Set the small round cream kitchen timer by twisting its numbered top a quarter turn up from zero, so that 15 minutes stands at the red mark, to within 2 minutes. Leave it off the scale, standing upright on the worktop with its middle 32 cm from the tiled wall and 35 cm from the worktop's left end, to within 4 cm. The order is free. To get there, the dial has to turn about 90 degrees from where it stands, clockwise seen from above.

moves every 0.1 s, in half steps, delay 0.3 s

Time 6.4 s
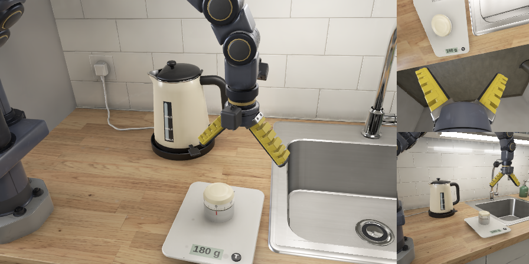C531 R514578363502600501587499450088e472505372

hold
R496502506498492496500
R489508517497478490500
R480514529493464484500
R474522537491452477500
R472524539487446475500
R470530542485444477500
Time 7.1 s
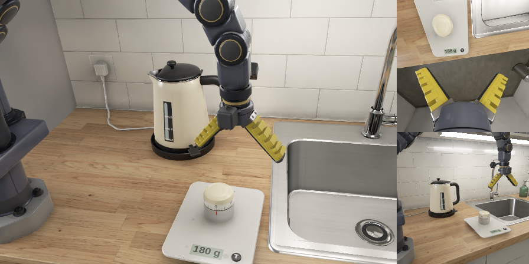C531 R512579365507600499591493460088e470503373

R470534542483440477500
R468540544481438481500
R472544543479436483500
R474550541477432487500
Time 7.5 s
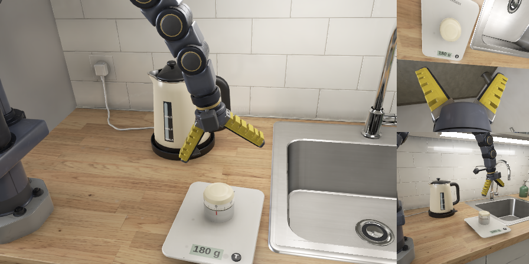C531 R506585374526596496597474501088e462501379

R480550533478440491500
R491542522484454495500
R495526510490472499500
R498510502
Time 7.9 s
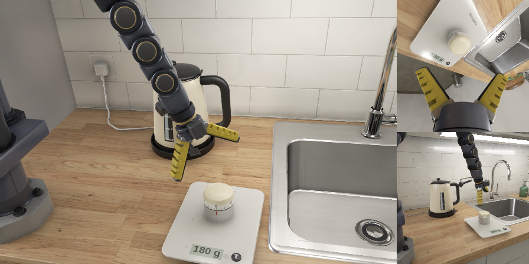C531 R500595383539592496580468551088e459505385

R500502500
hold
hold
R504504500500500504500
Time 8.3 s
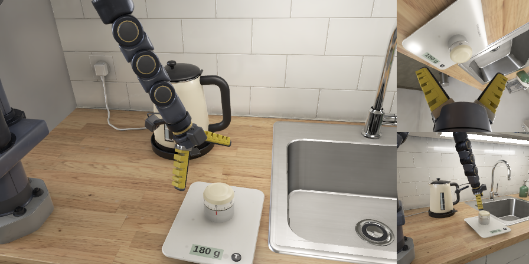C531 R499600385541591497569471566088e461510388

R510510499501500510500
R514520499501500520500
R520528499502500528500
R520532497502500530500
R518538497502500532500
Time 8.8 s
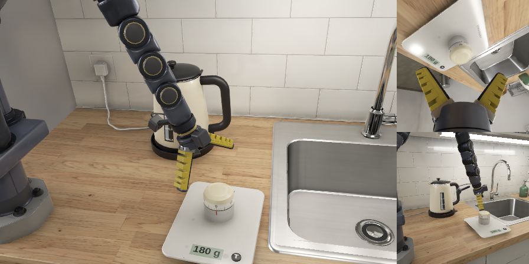C531 R501602385535594498571475566088e463510387

R514538499500500532500
R508538498500500530500
R504530500501500520500
R500522500
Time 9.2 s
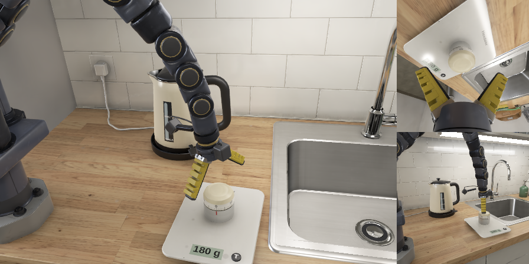C531 R505610384512599499575491566088e472518382

R502510500500500502500
hold
R500502500
R498502500500500500460
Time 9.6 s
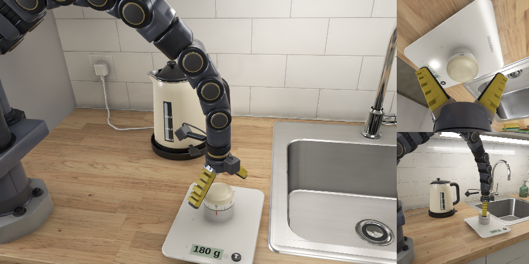C531 R506615384500600500575500566088e478525383

R500500500500500500460
R500500500500500500461
R500500500
hold
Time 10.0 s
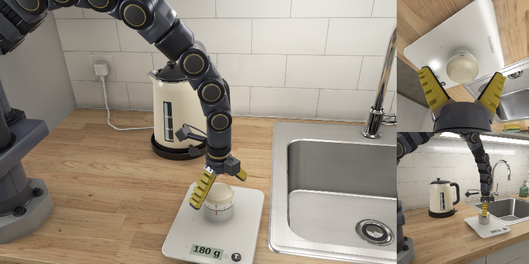C531 R506616384500600500575500566078e478526383

hold
R500500500500500500492
hold
R500502500500500500504
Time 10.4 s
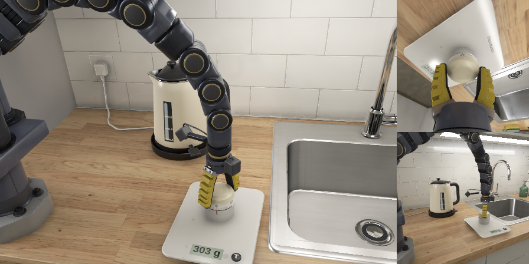C531 R506615384500600500575500566055e478526383

hold
hold
hold
hold
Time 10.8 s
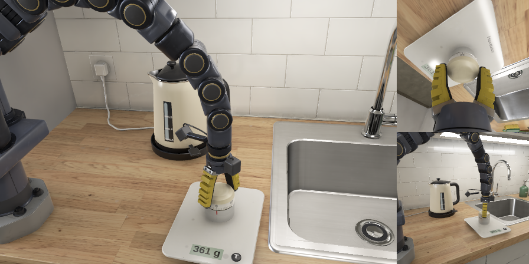C531 R506615384500600500575500566054e478526383

R500510500
R500518500500502500500
R500520500500516500490
R500518500500532498490
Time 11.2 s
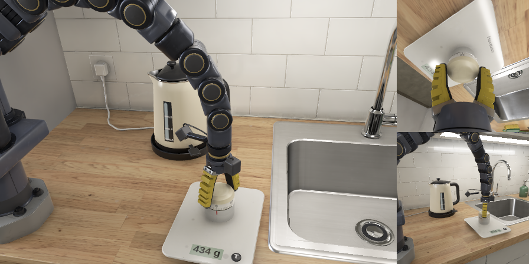C531 R506615384500600500575500566055e478526383

R500514500500558498500
R500510498500582500500
R500510498500592500500
R500510500498594500500
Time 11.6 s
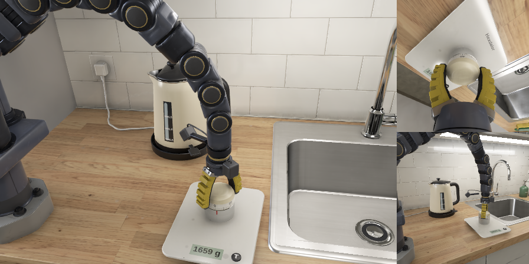C531 R506617384500600500585500552057e479527383

R500508500498594500500
R500508500498592500500e502506498
R500508500500592500500
R500508500500590500500
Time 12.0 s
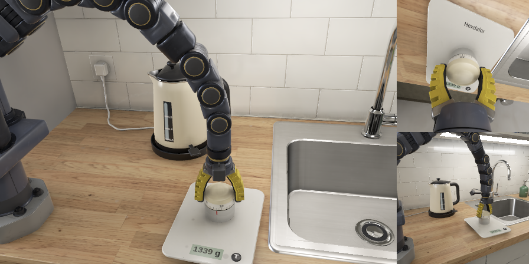C531 R506617384500600500599500487057e479527384

R500508500498572500500
R502508500498546500500
R502508498500524500500
hold
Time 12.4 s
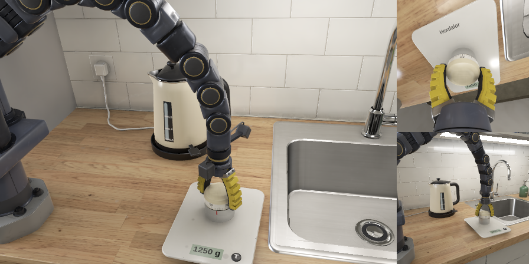C531 R506617384500600500571500429057e479527385

hold
R500506500507500490500
R500506500513500479500
R498506500517500473500
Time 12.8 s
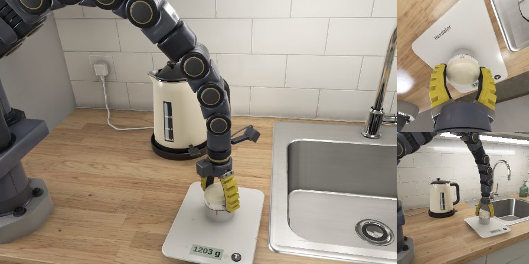C531 R506617384500600500559501419057e480527385

R498504500522500471500
R498502502524500469500
R500502502524500469500
R500500502522500471500
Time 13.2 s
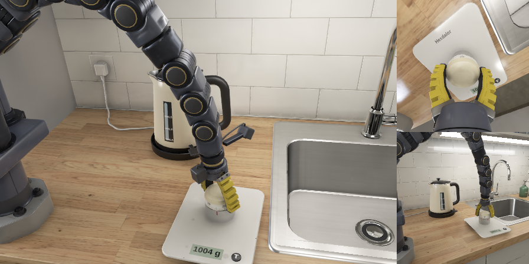C531 R506617384515598511559499419057e476526379

R500498502519500473500
R500488502513498483500
R500476500
R498464502
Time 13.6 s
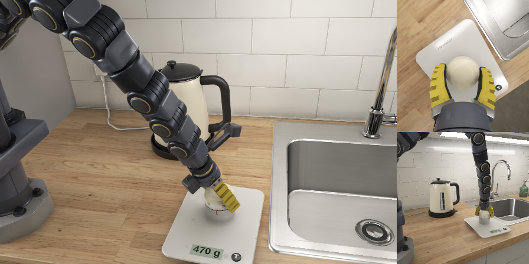C531 R506617384536590526559500419057e466530363

R496460506
R496474504
hold
hold
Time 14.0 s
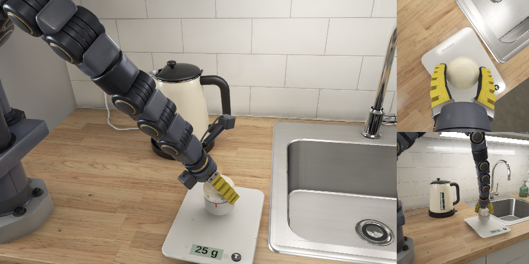C531 R505612385540587530559500419056e461529358

hold
R485496513500492500500
R470494528500482500500
R458494538498472500500
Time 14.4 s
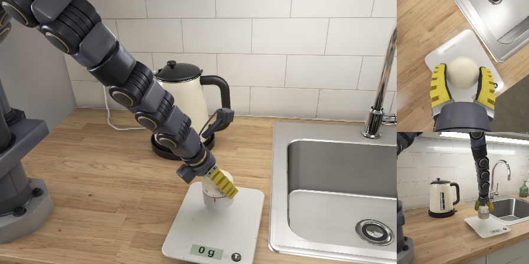C531 R505610385540587530559500419056e460526359

R449494545498466502500
R445496551500464502500
R445496549500464500500
R443498549500464500500
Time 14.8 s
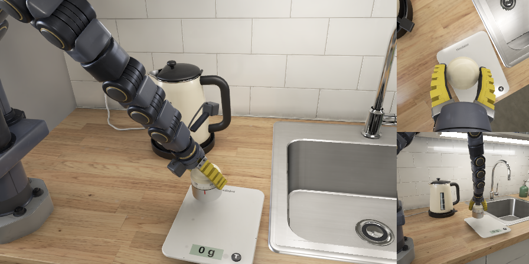C531 R498609392535587535571499430056e459525359

R443500551500464502500
R445500551498464502500
R445500551498464500500
R443502551500464500500
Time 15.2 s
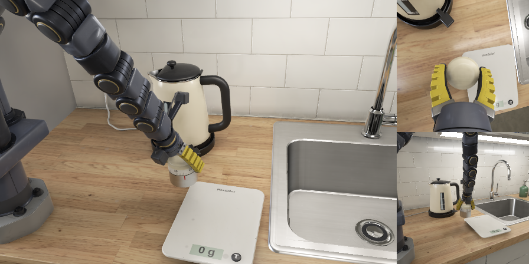C531 R485609403524587542588500452056e457523362

R445504549500464502500
R445506549498464502500
R445510549498464500500
R445516547500462500500
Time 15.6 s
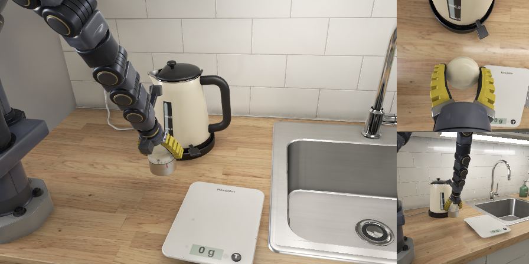C531 R473609414511588546597500477056e458523368

R449526545500464500500
R460538536498472500500
R473546523498480500500
R487538511
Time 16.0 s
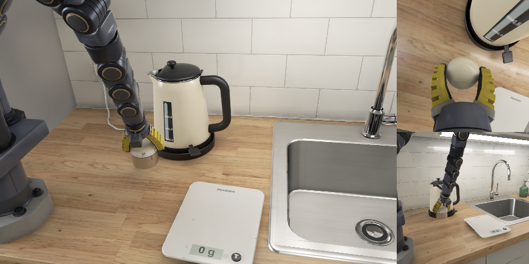C531 R461612425498589546600500505056e460525377

R496524504500498500500
R498510500
R500502500
hold
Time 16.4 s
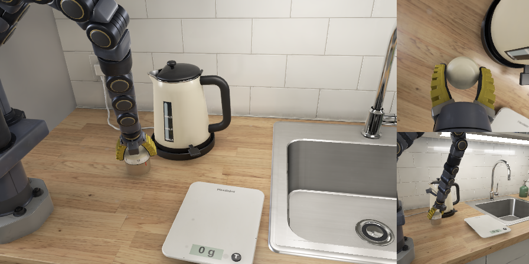C531 R456621429492589545598500518056e464533385

hold
R500500500500500500531
hold
hold
hold
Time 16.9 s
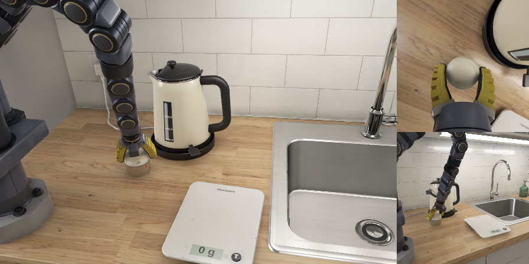C531 R456622429492589545598500518057e465535385

R500490498
R500472494
R503452488
R505432478
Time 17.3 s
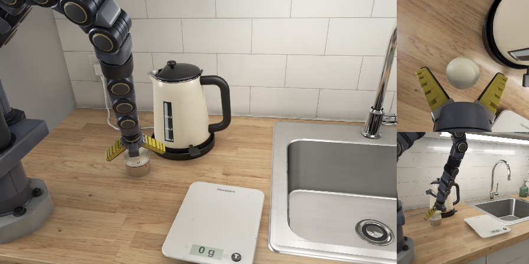C531 R456622429492589545598500518088e465535385

R508422468
R506424462
R508438464
R508458472
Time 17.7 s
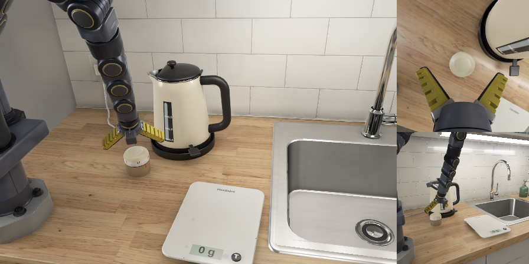C531 R457610426492589545598500518088e460524382

R503476482
hold
hold
hold
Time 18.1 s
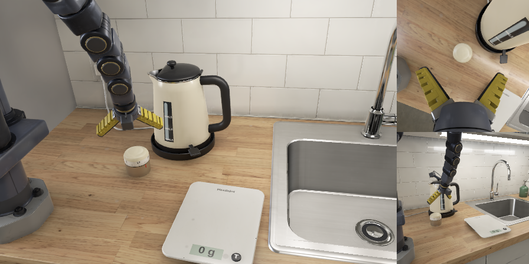C531 R458598419492589545598500518088e452512373

hold
hold
hold
hold
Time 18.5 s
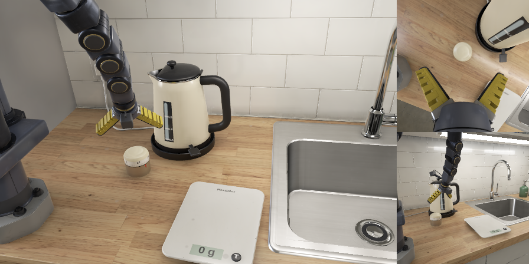C531 R458597418492589545598500518088e451512373

hold
hold
hold
hold
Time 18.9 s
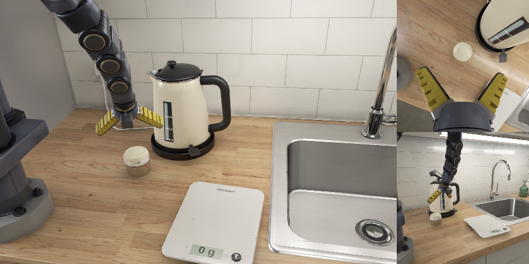C531 R458597418492589545598500518088e451512373

hold
hold
hold
hold
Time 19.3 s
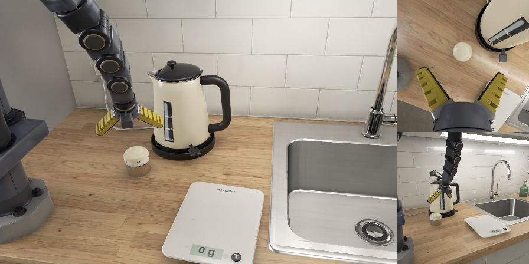C531 R458597418492589545598500518088e451512373

hold
hold
hold
hold
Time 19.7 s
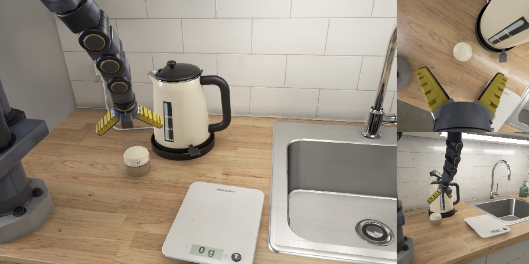C531 R458597418492589545598500518088e451512373

done
